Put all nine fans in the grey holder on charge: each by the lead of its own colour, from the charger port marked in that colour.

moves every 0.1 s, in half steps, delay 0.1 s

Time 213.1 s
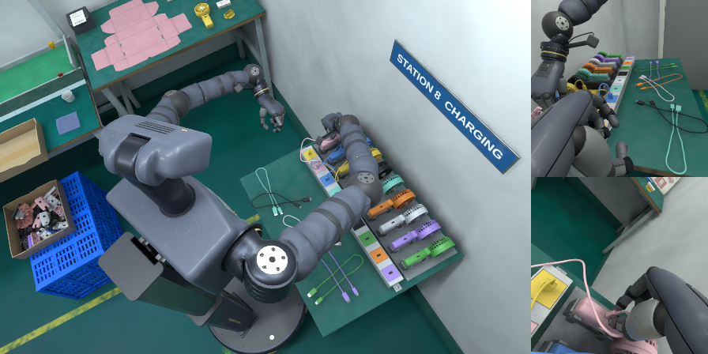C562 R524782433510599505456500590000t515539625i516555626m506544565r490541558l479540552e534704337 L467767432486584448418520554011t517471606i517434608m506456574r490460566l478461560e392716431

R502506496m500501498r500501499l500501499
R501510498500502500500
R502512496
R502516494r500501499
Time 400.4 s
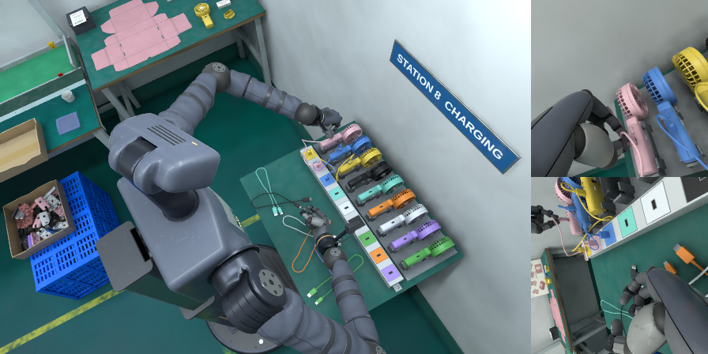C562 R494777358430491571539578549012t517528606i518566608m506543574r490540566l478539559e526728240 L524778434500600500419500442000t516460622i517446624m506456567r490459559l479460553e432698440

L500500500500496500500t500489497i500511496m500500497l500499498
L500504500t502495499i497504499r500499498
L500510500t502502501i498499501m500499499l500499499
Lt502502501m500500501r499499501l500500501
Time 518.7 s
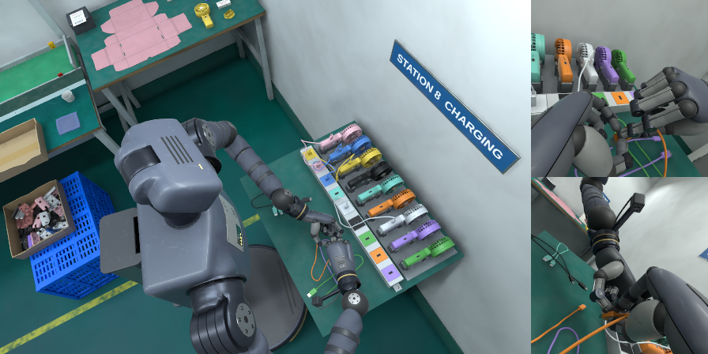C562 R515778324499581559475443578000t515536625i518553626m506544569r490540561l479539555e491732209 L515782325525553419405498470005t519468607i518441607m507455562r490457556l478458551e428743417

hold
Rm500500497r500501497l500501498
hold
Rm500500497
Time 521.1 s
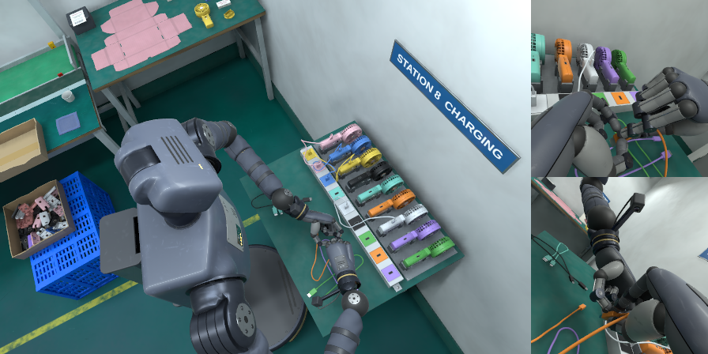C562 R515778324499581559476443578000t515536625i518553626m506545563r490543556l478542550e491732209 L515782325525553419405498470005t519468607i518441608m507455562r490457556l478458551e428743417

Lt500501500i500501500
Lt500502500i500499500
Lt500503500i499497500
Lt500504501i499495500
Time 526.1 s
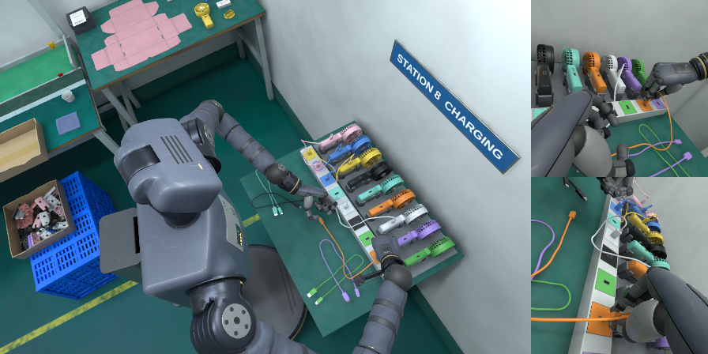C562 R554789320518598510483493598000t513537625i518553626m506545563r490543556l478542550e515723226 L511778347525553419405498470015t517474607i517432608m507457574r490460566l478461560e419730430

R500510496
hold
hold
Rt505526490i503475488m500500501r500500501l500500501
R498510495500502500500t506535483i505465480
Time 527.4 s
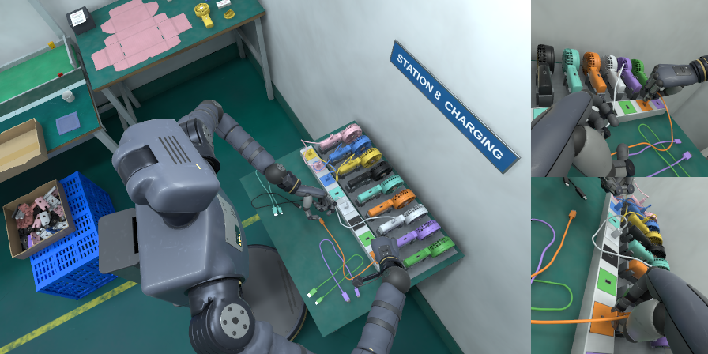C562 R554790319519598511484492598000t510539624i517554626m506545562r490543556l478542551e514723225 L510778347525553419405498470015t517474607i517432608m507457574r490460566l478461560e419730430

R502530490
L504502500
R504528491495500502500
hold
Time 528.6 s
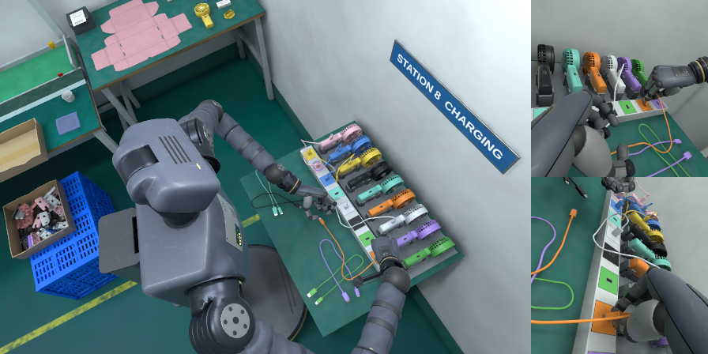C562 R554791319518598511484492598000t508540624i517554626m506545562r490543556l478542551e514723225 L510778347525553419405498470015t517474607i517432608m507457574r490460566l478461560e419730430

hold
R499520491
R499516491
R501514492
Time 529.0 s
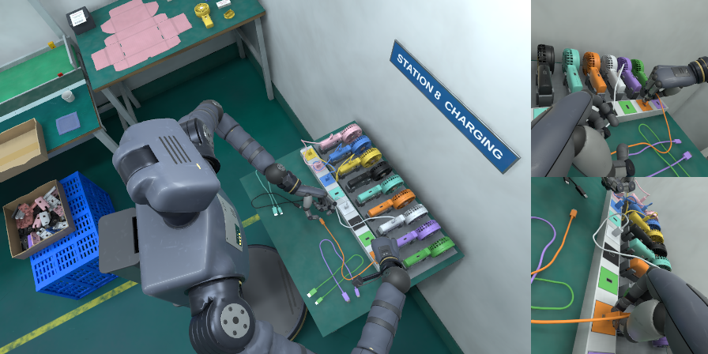C562 R554791319518598511484492598000t508540624i517554626m506545562r490543556l478542551e514723225 L510778347525553419405498470015t517474607i517432608m507457574r490460566l478461560e419730430

R500512494
R500510494
hold
hold
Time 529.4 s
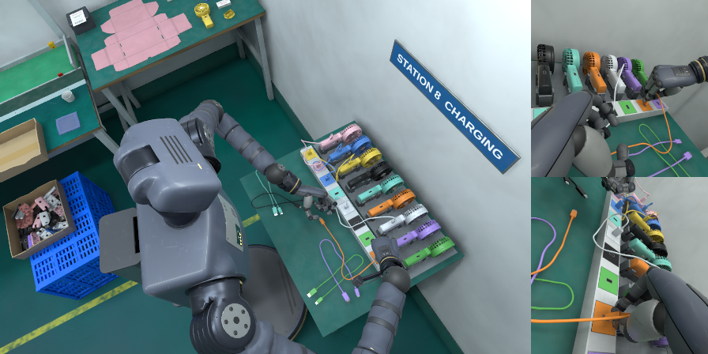C562 R554791319518598510484493599000t509540624i517554626m506545562r490543556l478542551e514723225 L510778347525553419405498470015t517474607i517432608m507457574r490460566l478461560e419730430

hold
hold
hold
hold
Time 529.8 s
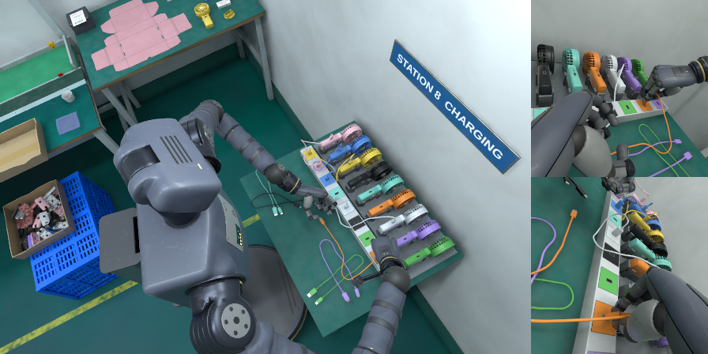C562 R554791319518598510484493598000t509540624i517554626m506545562r490543556l478542551e514723225 L510778347525553419405498470015t517474607i517432608m507457574r490460566l478461560e419730430

hold
hold
hold
R499512493498506499500
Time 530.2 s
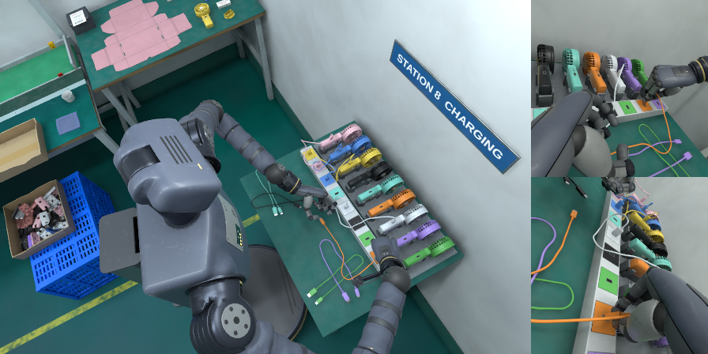C562 R554791319518598510484493598000t509540624i517554626m506545562r490543556l478542551e514723225 L510778347525553419405498470015t517474607i517432608m507457574r490460566l478461560e419730430

R497512492498514499500
R498514490497516501500
R498516490497512501500
R498520488497496501500
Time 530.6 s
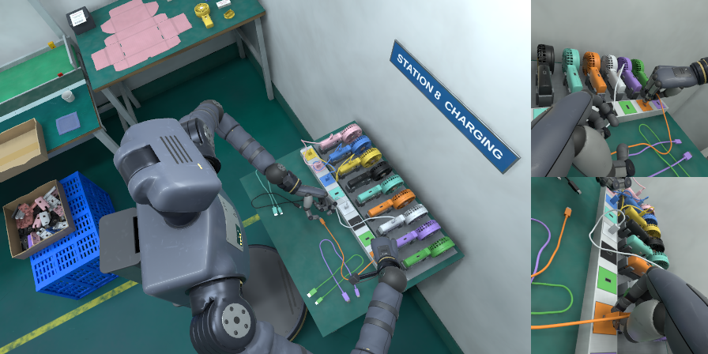C562 R554791319519598509492493599000t508540623i517554626m506545562r490543556l478542551e514723224 L510778347525553419405498470015t517474607i517432608m507457574r490460566l478461560e419730430

R499522487497482501500
R501524487497486501500
R501526487497496501500
R499528487497510503500
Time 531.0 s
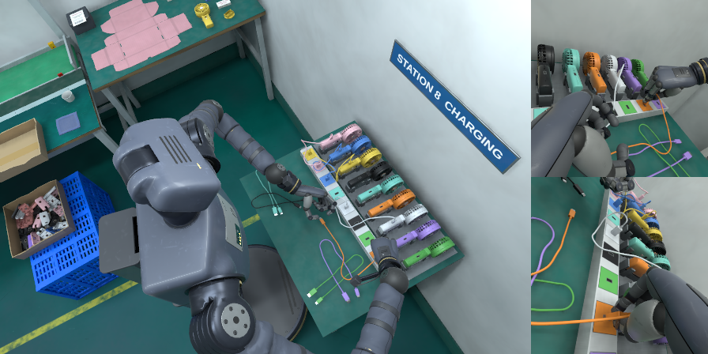C562 R554791319519598511487492599000t508540623i517554626m506545562r490543556l478542551e514723224 L510778347525553419405498470015t517474607i517432608m507457574r490460566l478461560e419730430

R499532487495522502500
R499534487495526502500
R500534485497524503500
R500534485497516501500e491508496
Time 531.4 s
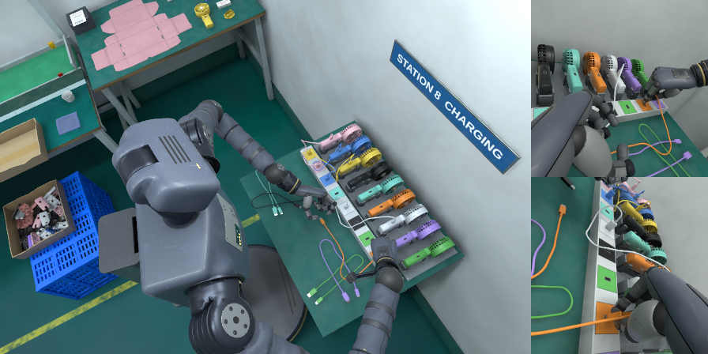C562 R554792319520598508499492600000t506541623i517554626m506545562r490543556l478542551e513724223 L510778347525553419405498470015t517474607i517432608m507457574r490460566l478461560e419730430

R501536483
Rt514530486
hold
hold
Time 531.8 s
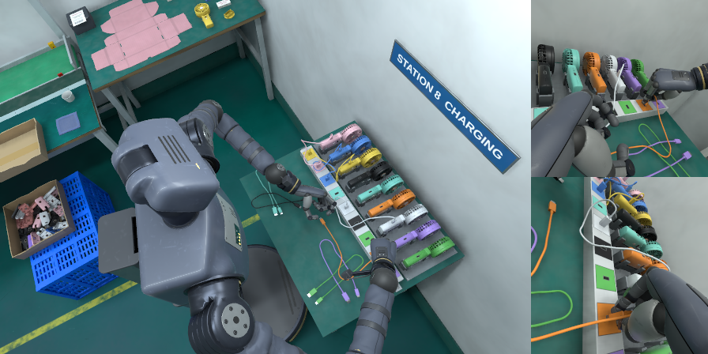C562 R554792319521597508506490599000t504543622i517553626m506545562r490543556l478542551e512724223 L510778347525553419405498470015t517474607i517432608m507457574r490460566l478461560e419730430

hold
R504526486
R504520486
R503514488
R504510491495500502500
hold
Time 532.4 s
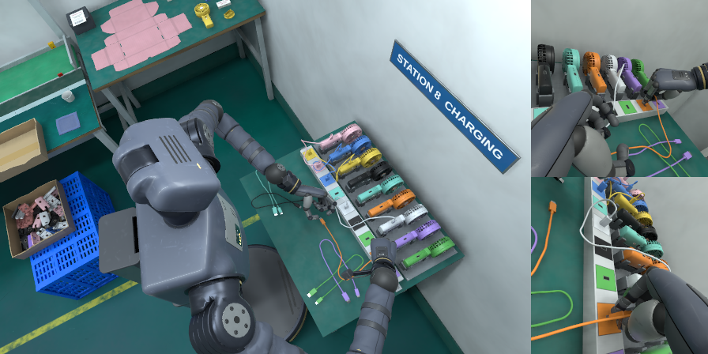C562 R554792319520598507506491599000t504543622i517553626m506545562r490543556l478542551e512724223 L510778347525553419405498470015t517474607i517432608m507457574r490460566l478461560e419730430

hold
R501512487500496494500
R499512487503494488500
R497512486504492486500
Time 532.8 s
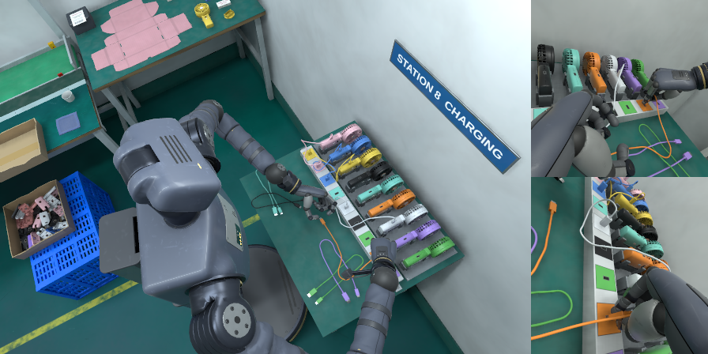C562 R554792319522597508505491599000t504543622i517553626m506545562r490543556l478542551e512724222 L510778347525553419405498470015t517474607i517432608m507457574r490460566l478461560e419730430

R497512486506492485500
R495512485506492485500
R495510485504492486500
R497510486501496492500
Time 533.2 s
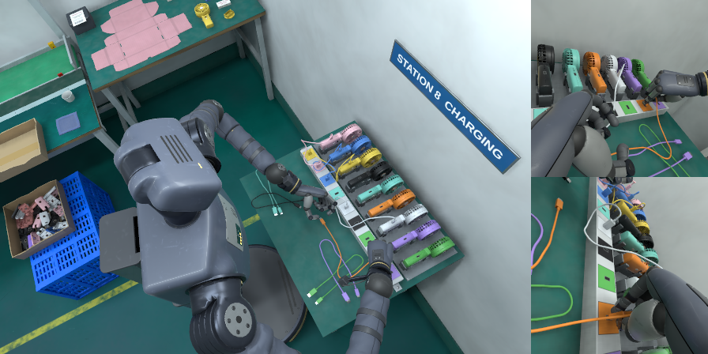C562 R553792318531594515499484599000t504543622i517554626m506545562r490543556l478542551e509725219 L510778347525553419405498470015t517474607i517432608m507457574r490460566l478461560e419730430

hold
R500510489
hold
hold
R500512489
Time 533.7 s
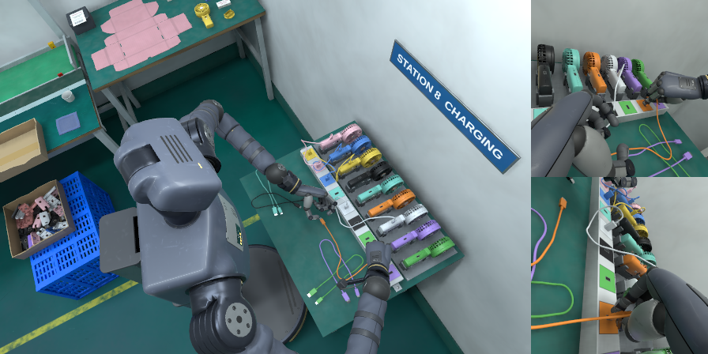C562 R553792318535592517497483598000t504542622i517554626m506545562r490543556l478542551e508725218 L510778347525553419405498470015t517474607i517432608m507457574r490460566l478461560e419730430

R501516487
R501520487
R501522487
R501524487496498500500
R502526486
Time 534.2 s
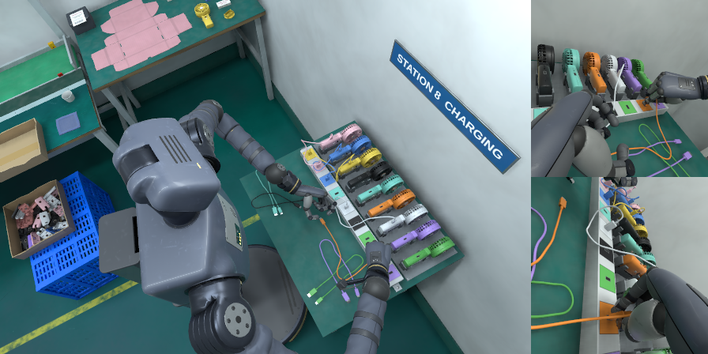C562 R553792318535592518497482598000t504543622i517554626m506545562r490543556l478542551e508725218 L510778347525553419405498470015t517474607i517432608m507457574r490460566l478461560e419730430

R502526486
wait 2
R501528483
hold
R501530483
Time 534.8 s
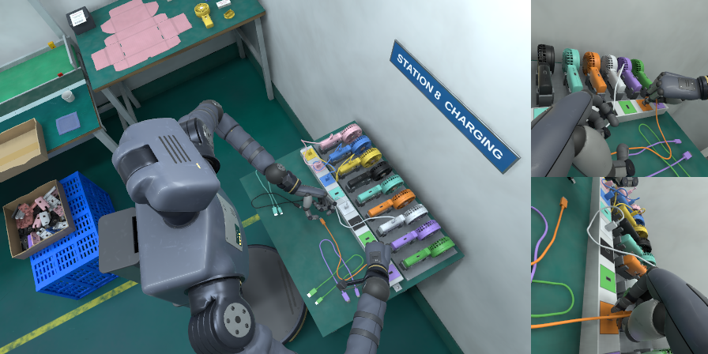C562 R553793318536592519496482598000t504543622i517554626m506545562r490543556l478542551e508725218 L510778347525553419405498470015t517474607i517432608m507457574r490460566l478461560e419730430

R501532481
R501534481
R501536481
hold
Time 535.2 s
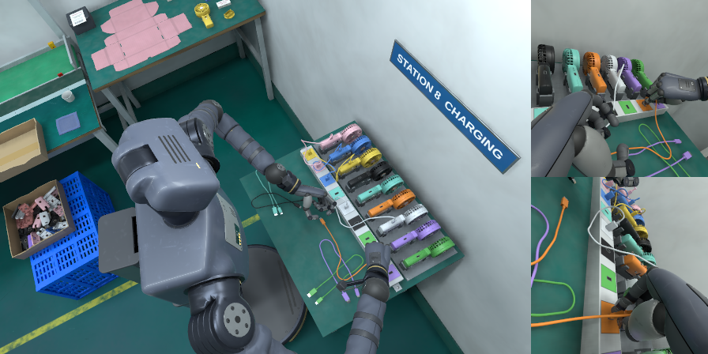C562 R553793318536591519496481598000t503544621i517555626m506545562r490543556l478542551e508725218 L510778347525553419405498470015t517474607i517432608m507457574r490460566l478461560e419730430

hold
hold
R502526486
R502518490
R503510493
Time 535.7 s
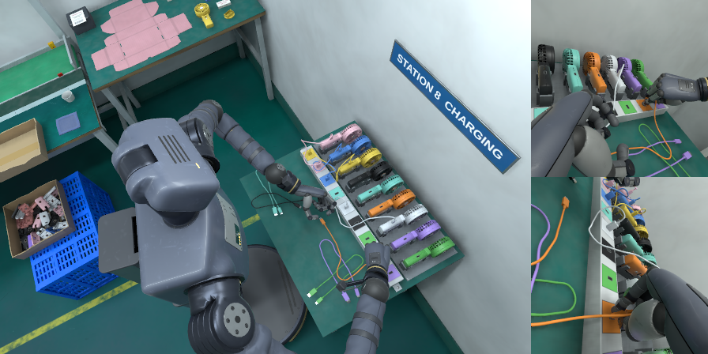C562 R553793318536591519496482598000t502545621i517555627m506545562r490543556l478542551e508725218 L510778347525553419405498470015t517474607i517432608m507457574r490460566l478461560e419730430

R502504494
R500504494
R500504494
hold
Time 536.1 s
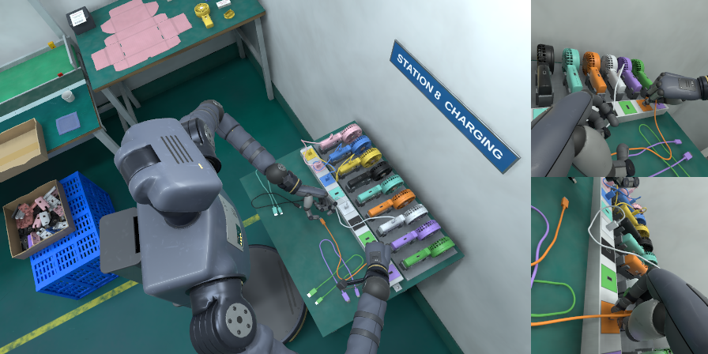C562 R553793318535592517496483598000t503544622i517554626m506545562r490543556l478542551e508725218 L511778347525553419405498470015t517474607i517432608m507457574r490460566l478461560e419730430

hold
Rt515525488i506467482m500500501r500500501
Rt513510496i502483492m500499505r500500503l500499501
Rt512492502i499503498m500499506r500498508l500499504
Rt511486503i499510499m500499510r500499506l501498504
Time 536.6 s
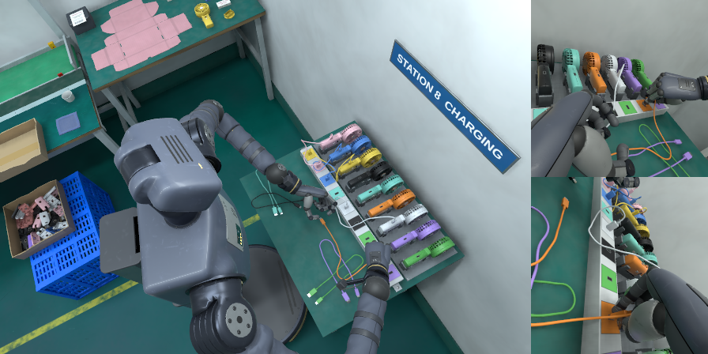C562 R553793318535592517496483598000t504542622i516555626m506544565r490542558l478541552e508725218 L511778347525553419405498470015t517474607i517432608m507457574r490460566l478461560e419730430

Rt511486502i499510499m500500509r500499503l501499503
Rt504491501i499508499m500500507r500500502l500500502
Rt503493501i499503500m500501505l500500502
Ri500500501r500500502
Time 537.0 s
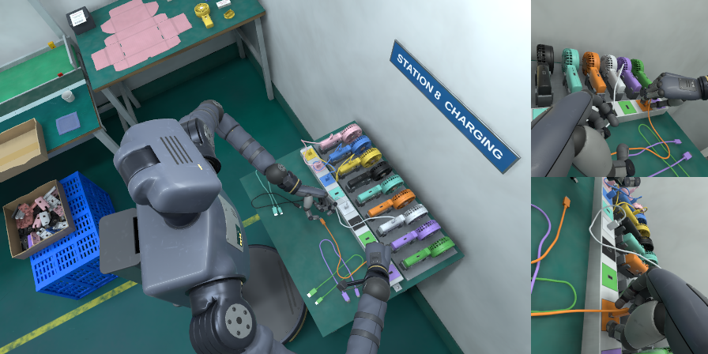C562 R553793317535592517496484599010t515530624i515566625m506543574r490541564l478540556e508725218 L510778347525553419405498470015t517474607i517432608m507457574r490460566l478461560e419730430

Rl500500502
Ri500498500r500499501
R502504501497496503500m500500501
R504498502493486506500m499500500l501499501
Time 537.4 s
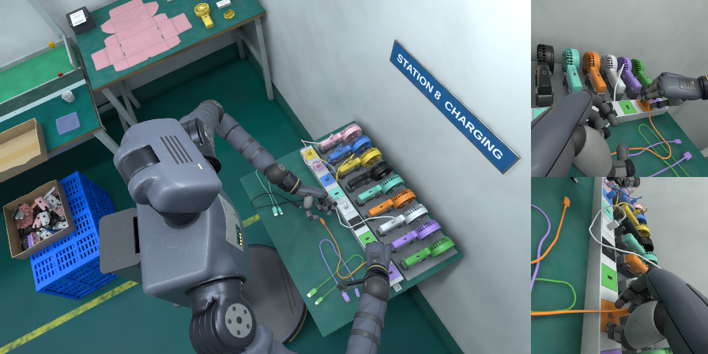C562 R553793317535592517495484599011t515529624i515565626m506544576r490540566l478540559e508725218 L510778347525553419405498470015t517474607i517432608m507457574r490460566l478461560e419730430

R506494502489478511500
R507492503486472512500t500499500m500500499
R507492505484470513500t499502500
R507492505484470513500t498503500
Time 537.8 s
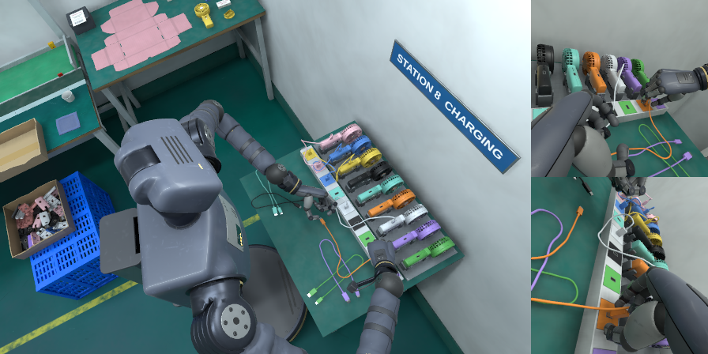C562 R553792318525596513479492597013t516526625i515564625m506544575r490540566l479539559e515719221 L511778347525553419405498470015t517474607i517432608m507457574r490460566l478461560e419730430

R507492505486468514500
R507492505486468514500
R507492505489476511500m500500499
hold
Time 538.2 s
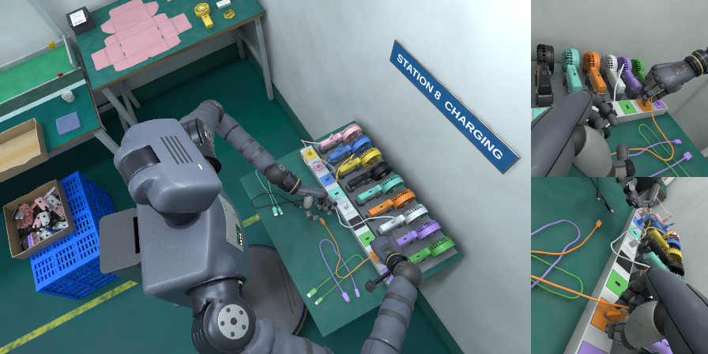C562 R554790318514599508458499591010t515529625i515564625m506544575r490540566l479539559e520717230 L511778347525553419405498470015t517474607i517432608m507457574r490460566l478461560e419730430

R500498500497498501500
hold
hold
R504500506
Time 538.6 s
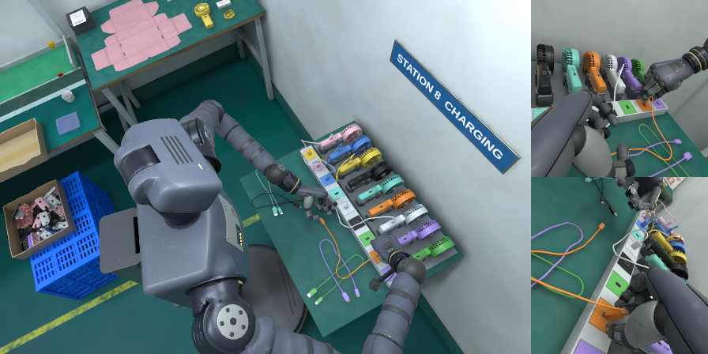C562 R554790318513599506456500590011t515529625i515564625m506544574r490540566l479539559e521717233 L511778347525553419405498470015t517474607i517432608m507457574r490460566l478461560e419730430

R507500509
hold
R501500503
hold
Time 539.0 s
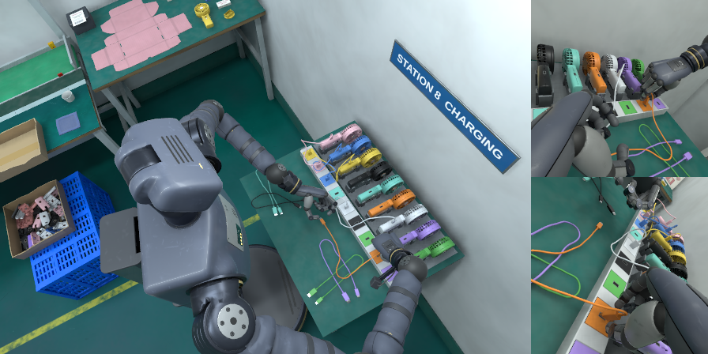C562 R555790320512599506456500590011t515529625i515564625m506544574r490540566l479539559e522717234 L511778347525553419405498470015t517474607i517432608m507457574r490460566l478461560e419730430

hold
Rt500505500i500496500
Rt500506500i500495500
Rt500506500i500495500
Rt500506500i501495500
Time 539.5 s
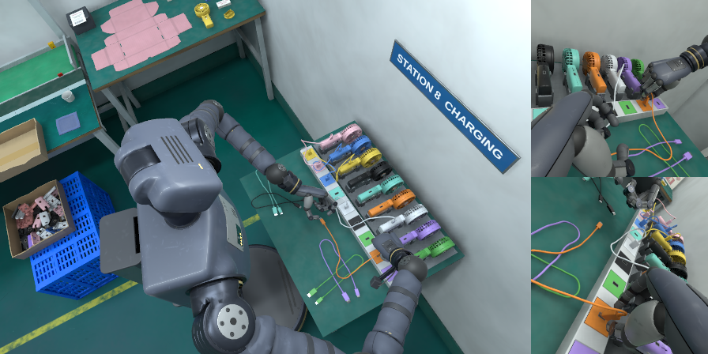C562 R555790320513599506456500590005t515532625i515561626m506543574r490540566l479539559e522717234 L511778347525553419405498470015t517474607i517432608m507457574r490460566l478461560e419730430

Rt500506500i501495500
Rt500506500i501495500
Rt500504499i500497499
Rt501509497i501492497m500500499r500501499l500500499
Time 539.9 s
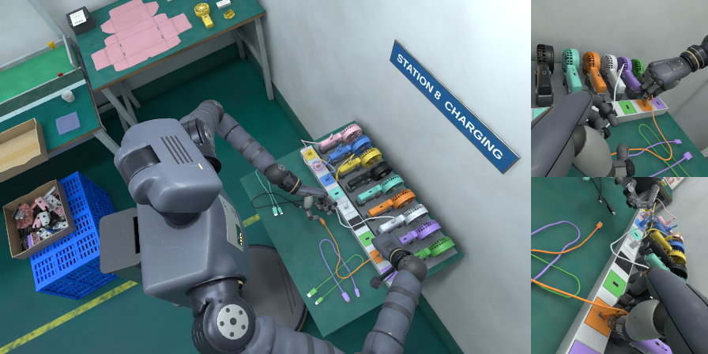C562 R555790320513599506456500590000t515537625i516557626m506543574r490540566l479539559e522717234 L511778347525553419405498470015t517474607i517432608m507457574r490460566l478461560e419730430

Rt502514494i502487494m500500497r500500497l500500497
Rt502515494i503485494l501500497
Rm500500497r500500497
Ri502487495m500500497r500500497l501501498
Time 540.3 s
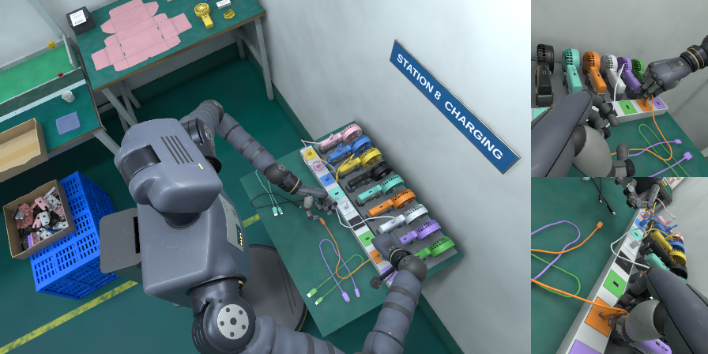C562 R555790320513599506456500590000t515538624i516556625m506544572r490540563l479539557e522717234 L511778347525553419405498470015t517474607i517432608m507457574r490460566l478461560e419730430

Rm500500497r500500497l500500498
hold
Rm500500497r500500497l500500498
hold
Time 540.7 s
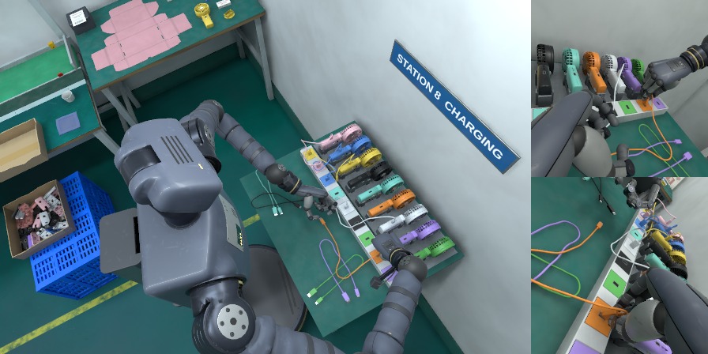C562 R555790320513599506456500590000t515538624i516556625m506544568r491540560l479539554e522717234 L511778347525553419405498470015t517474607i517432608m507457574r490460566l478461560e419730430

R497500497502500501500
R495500496504500502500m500500497r499501498l500501498
R495502496506500502500
R495502496
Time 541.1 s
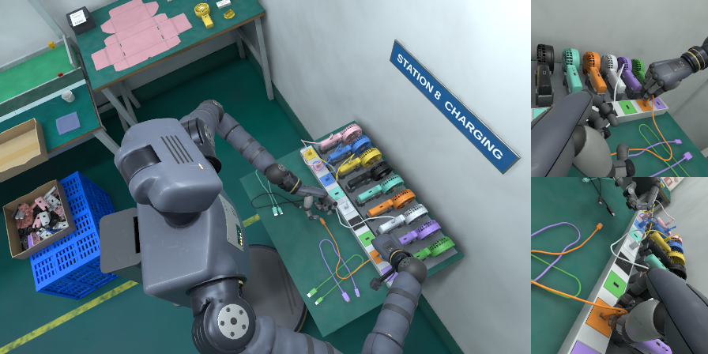C562 R555790319512599508456498590000t515538624i516556625m506544565r490540557l479540552e521717234 L511778347525553419405498470015t517474607i517432608m507457574r490460566l478461560e419730430

R495504496m500501498r500502499l500501499
R497506497
hold
hold
R495506496505500498500
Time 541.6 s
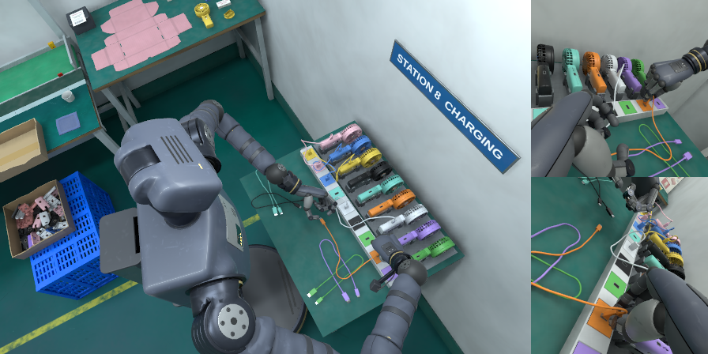C562 R555790319512599509456497590000t514539624i516556625m507545562r490542556l478541551e521718233 L511778347525553419405498470015t517474607i517432608m507457574r490460566l478461560e419730430

R496506494509500493500e491502479
R494508493509498489500
R496508494510498487500
R496508494512500488500
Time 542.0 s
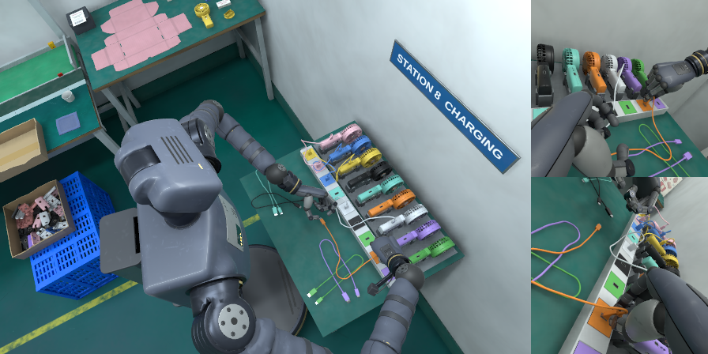C562 R554790319517597515455494589000t514539624i516556625m507545562r490542556l478541551e519718229 L511778347525553419405498470015t517474607i517432608m507457574r490460566l478461560e419730430

R496508494511500489500
hold
hold
hold
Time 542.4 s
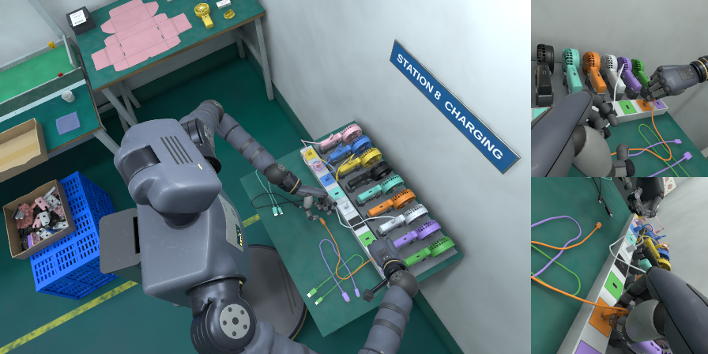C562 R554790318524595522454491589000t514539624i516557625m507545562r490542556l478541551e516720225 L510778347525553419405498470015t517474607i517432608m507457574r490460566l478461560e419730430

Rt504521491i504478490m500500501l500500501
R500508496t506530485i506469483
R500510496t506531485i506468483r500501500
R500514496i506468482l501500500
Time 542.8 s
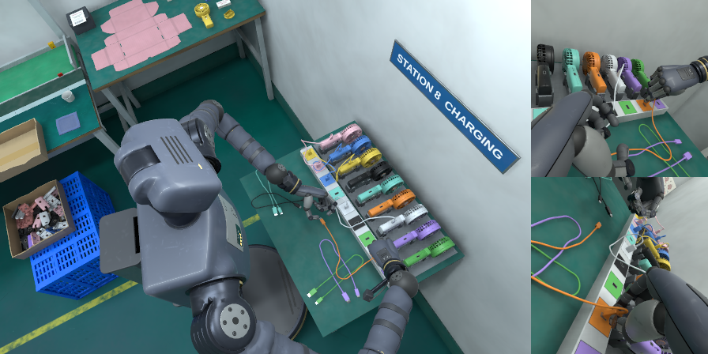C562 R554790318524595522454491589000t514540624i517556625m507545563r490542556l478541551e516720225 L510778347525553419405498470015t517474607i517432608m507457574r490460566l478461560e419730430

R500516496
R500520494
R502522494
R502524494
